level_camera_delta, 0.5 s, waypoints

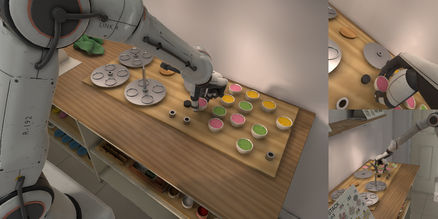R 147 608 656, 1 100 1, 55 -1 84, 46, tips 22 33 176, 33 99 178, 9 100 177, -14 57 88, -30 57 79. Base. Camera 1514, 1 70 71, 100 -1 0

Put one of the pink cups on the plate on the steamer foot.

R450410533500500500485t501514497i499492498m500492498r500502493l500502494 B500500500
